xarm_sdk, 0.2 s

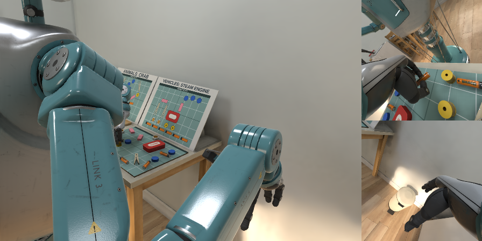R 351 -444 884, 0 0 -100, 100 0 0, 96, tips 15 -12 123, 21 106 124, 4 106 125. L 392 216 791, 0 1 -100, 64 77 0, 2, tips 18 -34 106, 19 -58 108, 7 -44 63. Base. Camera -80 -613 1242, 67 66 -34, 71 -70 4
right.set_servo_cartesian([350.7, -444.2, 884.4, 179.9, 0.0, 90.0])
right.set_gripper_position(850)
right.move_thumb(15.0, -11.9, 123.1)
right.move_index(21.2, 105.6, 124.3)
right.move_middle(4.0, 106.2, 125.3)
left.set_servo_cartesian([392.0, 215.8, 791.0, 179.7, -0.1, 140.5])
left.set_gripper_position(18)
left.move_thumb(17.7, -33.9, 106.0)
left.move_index(18.6, -57.9, 107.6)
left.move_middle(6.8, -43.9, 63.3)
base.move(0.0, 0.0, 0.0)

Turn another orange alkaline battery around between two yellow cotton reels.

right.set_servo_cartesian([350.8, -444.4, 884.2, 179.9, 0.1, 90.0])
left.set_servo_cartesian([387.7, 212.9, 791.0, 179.7, -0.1, 158.5])
left.set_gripper_position(0)
left.move_thumb(18.1, -38.8, 104.0)
left.move_index(19.6, -52.2, 104.8)
left.move_middle(6.8, -45.0, 62.6)
base.move(0.0, 0.3, 0.0)
